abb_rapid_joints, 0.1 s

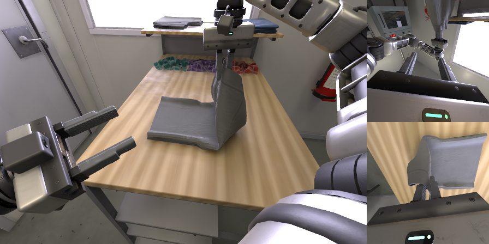R joints 114 69 -89 99 101 -115 -110, 392 -375 1014, -4 -6 -100, 61 79 -7, 12. L joints 52 43 -62 132 -70 15 124, 314 -64 1029, 2 -99 10, 96 5 29, 56. Torso joints 308. Base. Head -34 40. Camera 110 -48 1191, 63 -43 -64, -56 -83 0
T_ROB_R: MoveAbsJ [113.7,68.6,-88.9,99.1,101.2,-115.2,-109.8], vmax, fine, tool0;
T_ROB_R: g_MoveTo 12.4;
T_ROB_L: MoveAbsJ [52.5,42.8,-62.2,131.7,-69.6,15.0,124.4], vmax, fine, tool0;
T_ROB_L: g_MoveTo 55.9;
Set_torso [308.2];
Set_base [0.0,0.0,0.0];
Set_head [-34.4,40.1];

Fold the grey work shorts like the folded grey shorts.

T_ROB_R: MoveAbsJ [113.2,65.7,-88.6,97.5,101.4,-115.2,-108.4], vmax, fine, tool0;
T_ROB_R: g_MoveTo 7.7;
